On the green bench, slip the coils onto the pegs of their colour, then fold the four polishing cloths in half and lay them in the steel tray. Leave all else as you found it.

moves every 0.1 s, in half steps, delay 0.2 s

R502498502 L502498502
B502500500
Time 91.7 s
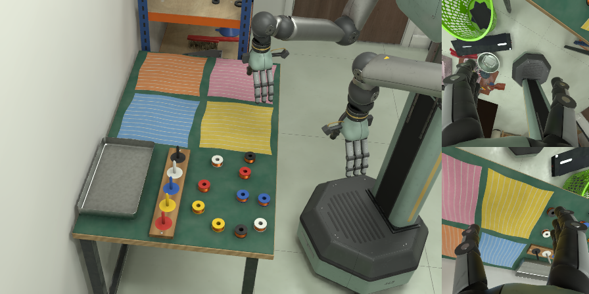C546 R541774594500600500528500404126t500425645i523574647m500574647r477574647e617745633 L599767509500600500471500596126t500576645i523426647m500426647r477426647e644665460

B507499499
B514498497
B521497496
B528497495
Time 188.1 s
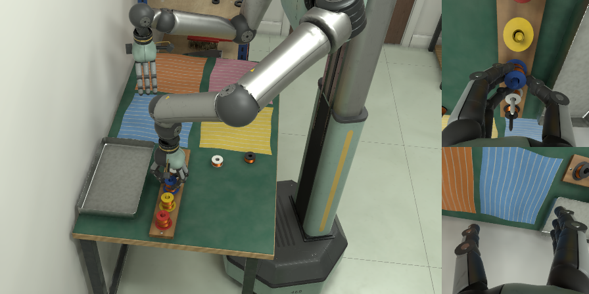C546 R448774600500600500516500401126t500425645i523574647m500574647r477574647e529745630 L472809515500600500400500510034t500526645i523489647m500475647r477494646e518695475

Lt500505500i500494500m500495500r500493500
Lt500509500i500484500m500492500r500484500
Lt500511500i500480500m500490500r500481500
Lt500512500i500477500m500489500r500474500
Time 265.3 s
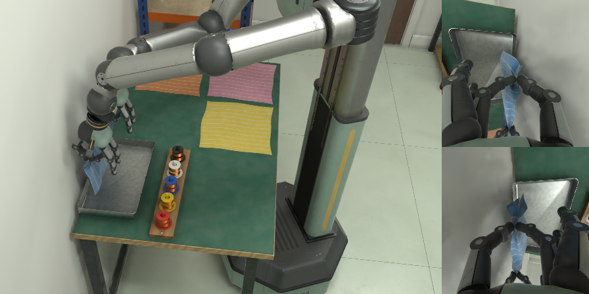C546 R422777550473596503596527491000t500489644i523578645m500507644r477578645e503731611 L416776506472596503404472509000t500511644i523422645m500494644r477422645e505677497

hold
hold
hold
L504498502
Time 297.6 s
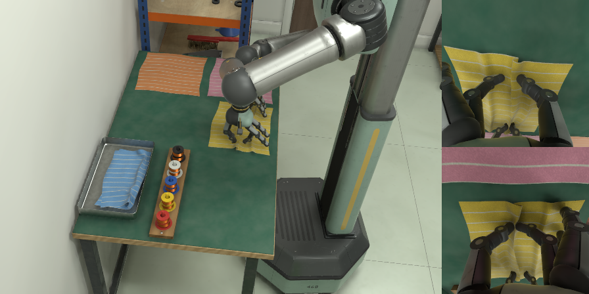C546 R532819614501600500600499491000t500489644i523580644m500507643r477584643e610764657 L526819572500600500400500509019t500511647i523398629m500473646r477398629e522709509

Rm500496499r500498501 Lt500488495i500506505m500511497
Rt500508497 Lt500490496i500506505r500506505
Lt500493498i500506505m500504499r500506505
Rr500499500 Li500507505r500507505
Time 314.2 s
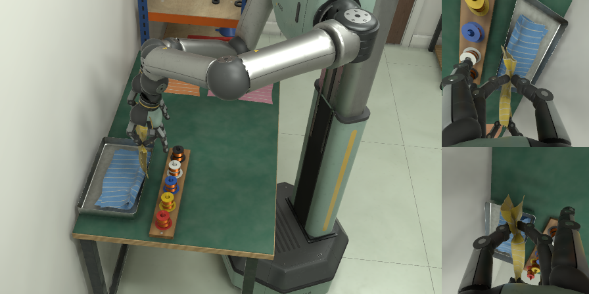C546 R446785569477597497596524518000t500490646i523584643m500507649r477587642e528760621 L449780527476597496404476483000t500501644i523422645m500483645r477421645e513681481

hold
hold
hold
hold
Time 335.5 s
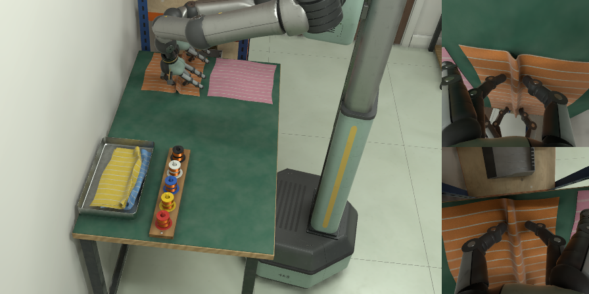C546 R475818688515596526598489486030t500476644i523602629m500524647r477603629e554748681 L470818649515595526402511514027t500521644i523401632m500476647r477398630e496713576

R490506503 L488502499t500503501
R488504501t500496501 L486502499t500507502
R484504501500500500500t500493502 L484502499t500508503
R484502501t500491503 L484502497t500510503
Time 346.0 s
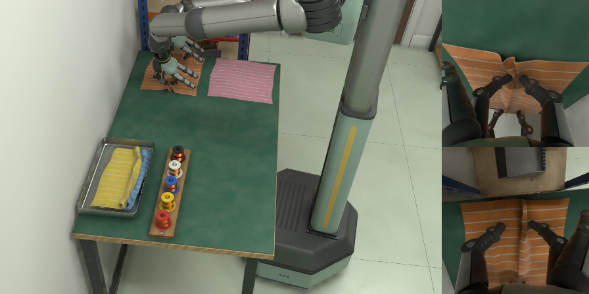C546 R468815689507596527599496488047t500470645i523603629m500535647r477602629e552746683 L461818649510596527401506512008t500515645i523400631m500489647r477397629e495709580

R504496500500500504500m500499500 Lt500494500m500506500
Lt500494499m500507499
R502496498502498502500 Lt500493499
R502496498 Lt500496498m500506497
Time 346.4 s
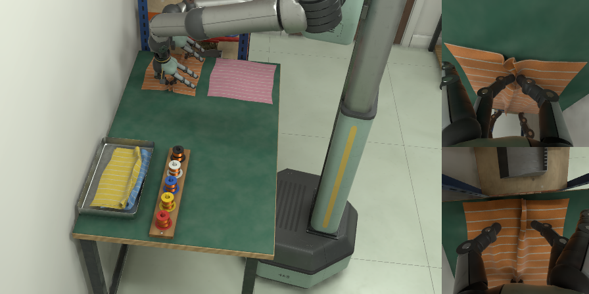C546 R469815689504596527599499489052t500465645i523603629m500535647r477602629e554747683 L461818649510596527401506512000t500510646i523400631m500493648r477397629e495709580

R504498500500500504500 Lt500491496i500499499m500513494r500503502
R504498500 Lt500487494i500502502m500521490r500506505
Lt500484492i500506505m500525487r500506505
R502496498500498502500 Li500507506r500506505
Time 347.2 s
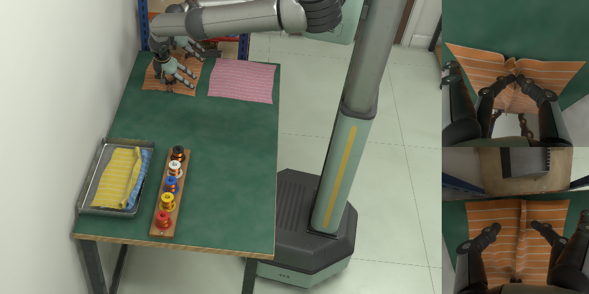C546 R469814689501596528599502490052t500465645i523603629m500535647r477602629e556749684 L462818650510596527401506512000t500510646i523408638m500493648r477406636e495709580

Li500506503r500507504
R502498500500500502500 Li500506503r500507504
R502496500 Li500506503r500507504
Li500506503r500507503
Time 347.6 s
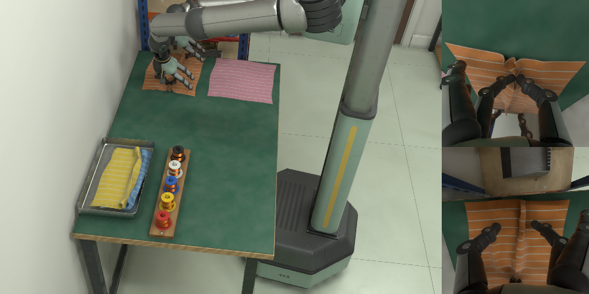C546 R469814689500596528599503490052t500465645i523603629m500535647r477602629e557749684 L462818650510596527401506512000t500510646i523415642m500493648r477415641e495709580

R502498498 Li500505502
hold
hold
R500502500t500498500m500501500
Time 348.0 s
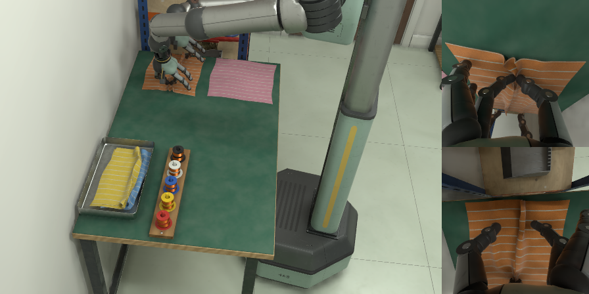C546 R469814689499596528599504490052t500465645i523603629m500535647r477602629e557749685 L462818650510596527401506512000t500510646i523422645m500493648r477422645e495709580

R498508500t500496500m500502500
R498510500
R500508498
R502508498t500499500
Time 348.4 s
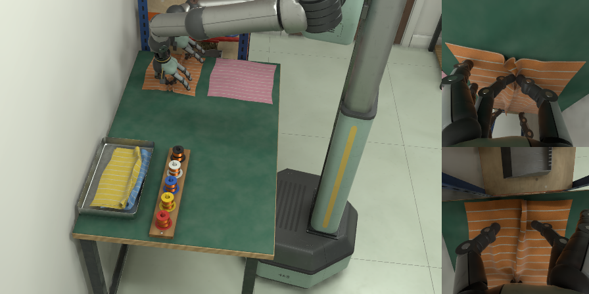C546 R468816689499596528599503490056t500462645i523603629m500536647r477602629e556749685 L462818650510596527401506512000t500510646i523423645m500493648r477423645e495709580

R502508498
R502508500
R502506500
R506502498
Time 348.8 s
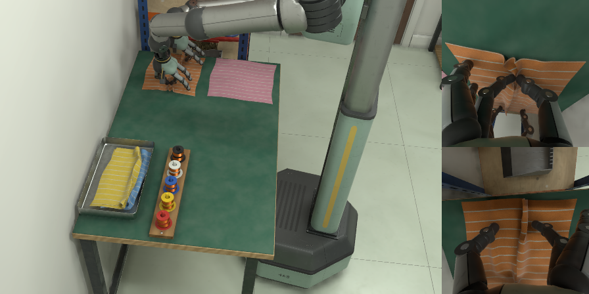C546 R468818689499596528599503490057t500462645i523603629m500536647r477602629e556748685 L462818649510596527401506512000t500510646i523423645m500493648r477423645e495709580

R512500497
R516500497m500501500
R516500497
R514500499m500503500
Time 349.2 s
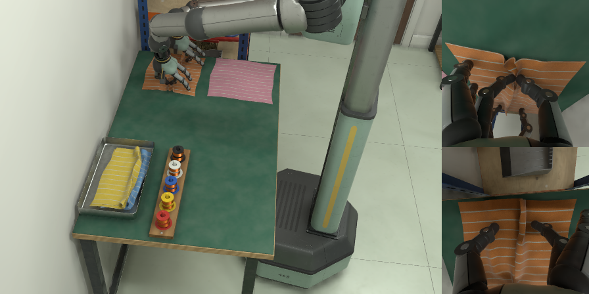C546 R470819688499596528599504490055t500462645i523603629m500535646r477602629e557749685 L462818649510596527401506512000t500510646i523423645m500493648r477423645e495709580

R514500499m500504500
R514500499
R514498499m500505501
Rm500505501
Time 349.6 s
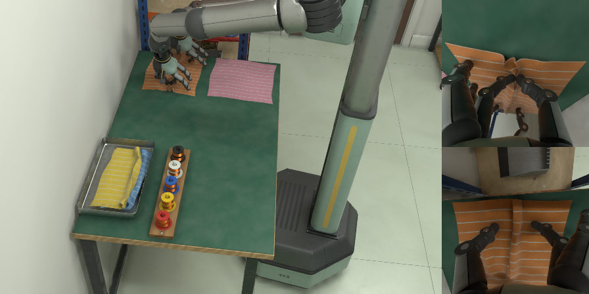C546 R473819688499596528599503490055t500462645i523603629m500535646r477602629e560751685 L462818649510596527401506512000t500510646i523423645m500493648r477423645e495709580

hold
Rm500503500
Rm500503500
hold
R502498498 L504494498500500502500
R502496498 L504488498
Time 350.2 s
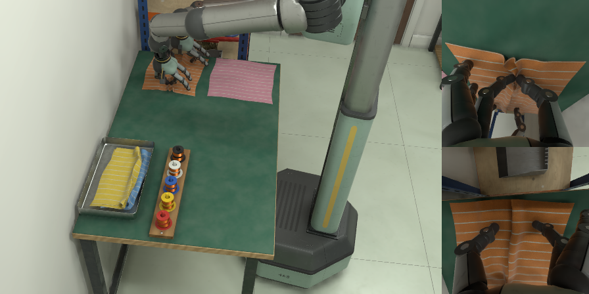C546 R473819688499596528599503490058t500462645i523603629m500538646r477602629e561751685 L462818649510596527401506512000t500510646i523423645m500493648r477423645e495709580

R500494498500500498500 L502484498500500502500t500486493m500521489
R500494500m500499500 L502482498t500490496m500516493
R500494500m500498500 L502482498500498502500t500491496i500499500m500514494r500499500
R502494500500500498500 L504484498r500498500
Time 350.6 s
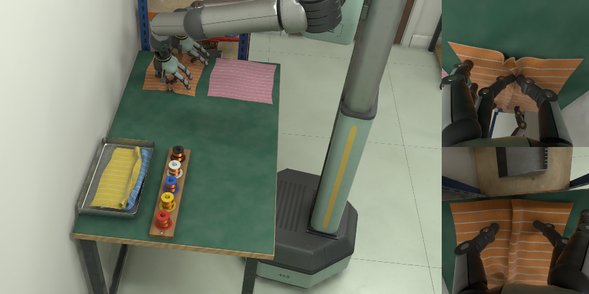C546 R473818688500596527599503490060t500462645i523603629m500539647r477602629e560751685 L462816649508596527401505513000t500510646i523423645m500493648r477423645e494707577

R500494498 L506484498500500502500i500498499
R500494498m500499500 L504484498r500499499
R500494498 L502484500500500502500
R500494500500500498500 L502486500500500502500
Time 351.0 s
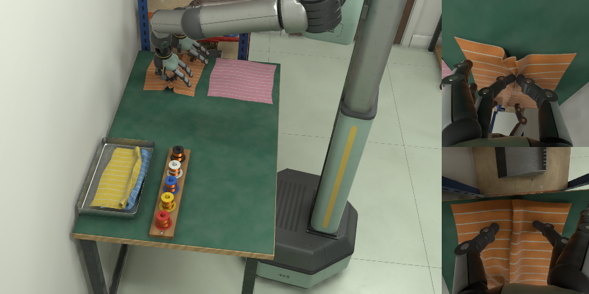C546 R473818688502596527599501490058t500462645i523603629m500538647r477602629e559751684 L462813649507596527401504512000t500510646i523421645m500493648r477421645e492705575

Li500499500r500499500
hold
L504498498
hold
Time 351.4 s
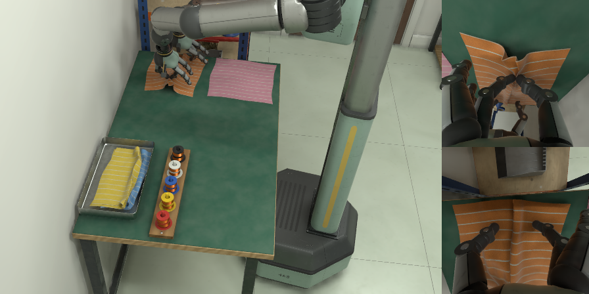C546 R473817688502596527599500490058t500462645i523603629m500538647r477602629e559750684 L462811649506596527401503512000t500510646i523420644m500493648r477420644e492704574

hold
hold
hold
R498496498500502498500t500503500m500496500
R496494498500502496500t500507500m500493500
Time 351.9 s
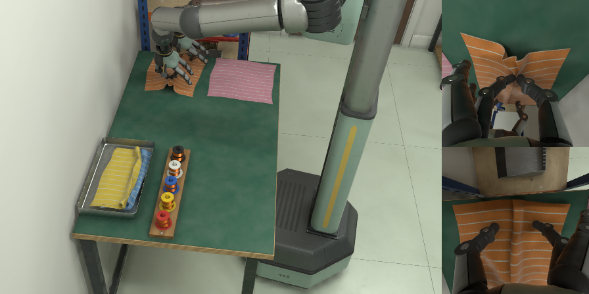C546 R473817688502596527599500490058t500462645i523603629m500538647r477602629e559750684 L462811649506596527401503512000t500510646i523420644m500493648r477420644e492704574

R496494498t500510500m500490500
R496494498500500496500t500512500m500489500
R494492498500502496500t500502499m500497499
R494492498500502496500t500507499i500497502m500491498r500499501e484490493
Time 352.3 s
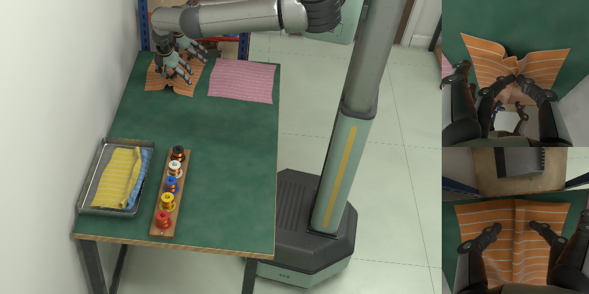C546 R471816688506596527599497489041t500470645i523603629m500528647r477602629e556749683 L462811649506596527401503512000t500510646i523420644m500493648r477420644e492704574

Rt500503500i500501500m500498500r500501500
R500498500500500498500t500504500m500496501
R500498500t500504499i500501500m500495499r500499501
Rt500501500i500501500m500500501r500499501
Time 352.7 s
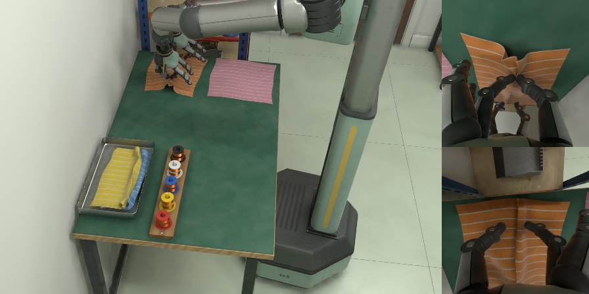C546 R470815688508596527599495488032t500474645i523602630m500523646r477603629e554748682 L462811649506596527401503512000t500510646i523420644m500493648r477420644e492704574

R502500500t500502499i500499501m500496499
Rt500507498i500497503m500490497r500496503
R502502500t500500501i500501499m500501500r500500499
R502506498t500499501i500502498r500501499
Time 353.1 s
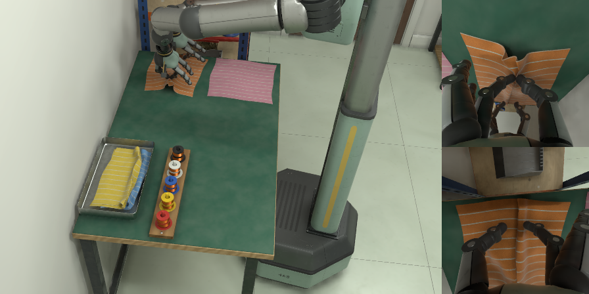C546 R470816688508596526599495488026t500476644i523602630m500520646r477602629e554747682 L462811649506596527401503512000t500510646i523420644m500493648r477420644e492704574

R502508498
R502506500
R502506500
R504508500i500503497
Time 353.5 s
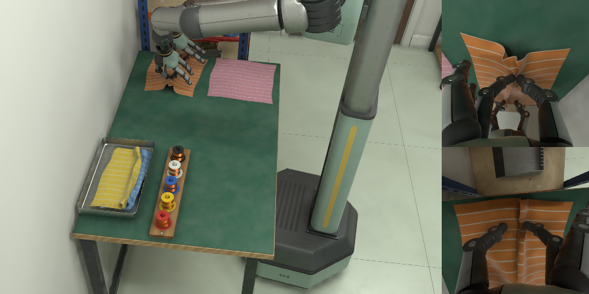C546 R470818688508596527599495488027t500477645i523601631m500522646r477603629e553747682 L462811649506596527401503512000t500510646i523420644m500493648r477420644e492704574

hold
hold
hold
hold
Ri500502498
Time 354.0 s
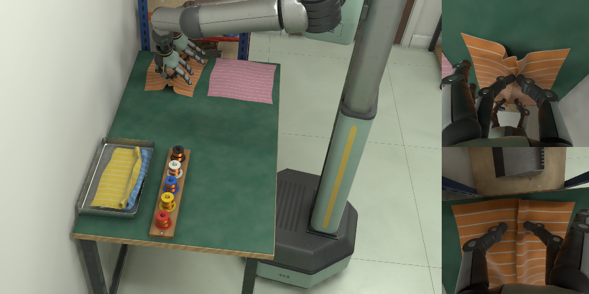C546 R470818688508596527599495488027t500477645i523600631m500522646r477602629e553747682 L462811649506596527401503512000t500510646i523420644m500493648r477420644e492704574

Rt500503500m500497500
Rt500504500m500496500
Rm500496500
Rt500505500m500496500
Rt500505500m500496500
Rt500505500m500496500
Rt500505500m500496500
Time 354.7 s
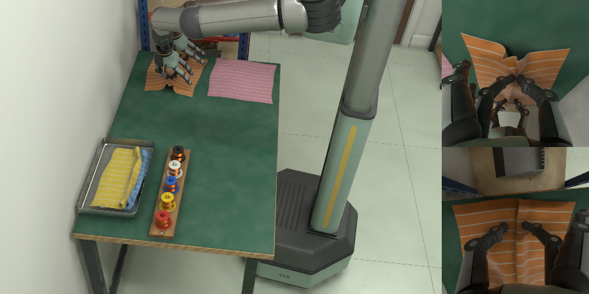C546 R470818688508596527599495488020t500480645i523600631m500517646r477602629e553747682 L462811649506596527401503512000t500510646i523420644m500493648r477420644e492704574

Rt500505500m500496500
Rt500505500m500496500
Rt500506499m500496500
Rt500506499m500496500
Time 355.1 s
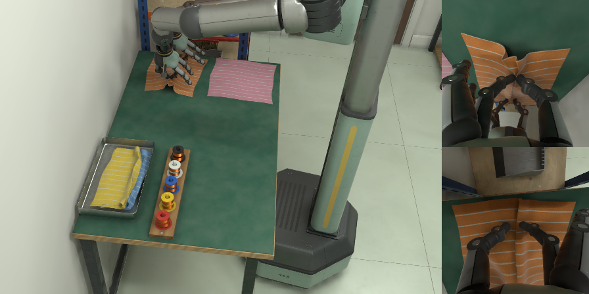C546 R470818688508596527599495488012t500484645i523600631m500513646r477602629e553747682 L462811649506596527401503512000t500510646i523420644m500493648r477420644e492704574

Rt500506499m500496500
Rt500505500m500495500
Rt500504500m500495500
Rt500504500m500495500
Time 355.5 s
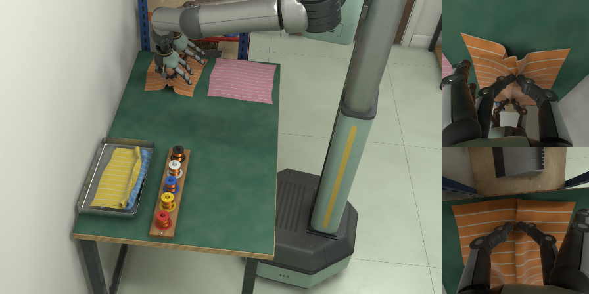C546 R470819688508596527599495488002t500489645i523600631m500508646r477602629e553747682 L462811649506596527401503512000t500510646i523420644m500493648r477420644e492704574

Rt500505500m500495500
Rt500506500m500494500
Rt500506499
Rt500507499
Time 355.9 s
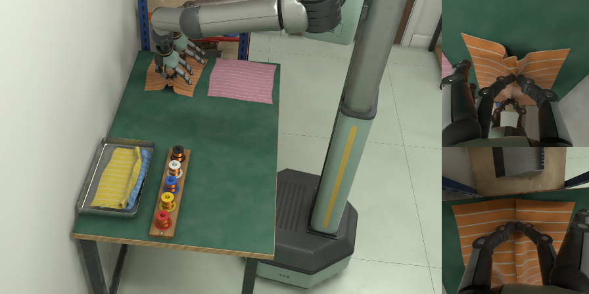C546 R470818688508596527599495488000t500491646i523600631m500505648r477602629e553747682 L462811649506596527401503512000t500510646i523420644m500493648r477420644e492704574

Rt500508497i500502498m500489495r500499501
Rt500512494i500499501m500481490r500494505
Rt500517491i500496504m500475486
Rt500516492i500493505r500494505
Ri500493505r500494505
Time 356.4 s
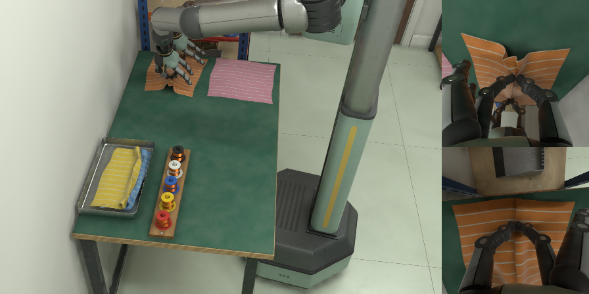C546 R470818688508596527599495488000t500493646i523599633m500505648r477600632e553747682 L462811649506596527401503512000t500510646i523420644m500493648r477420644e492704574

Ri500493505r500494505
Ri500493504r500493505
Ri500493504
Ri500494503
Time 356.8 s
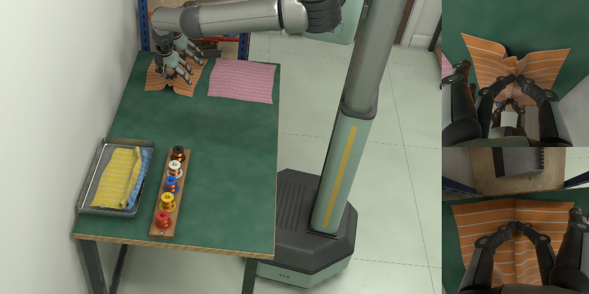C546 R470818688508596527599495488000t500493646i523589639m500504648r477592638e553747682 L462811649506596527401503512000t500510646i523420644m500493648r477420644e492704574

Ri500494503r500497502
Ri500494503r500496502
Ri500494503
hold
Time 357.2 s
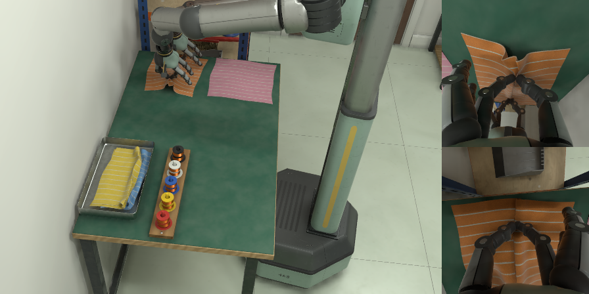C546 R470818688508596527599495488000t500493646i523582643m500504648r477587641e553747682 L462811649506596527401503512000t500510646i523420644m500493648r477420644e492704574

Rr500497502
Rr500496502
hold
R502502500r500499500
Rr500498500
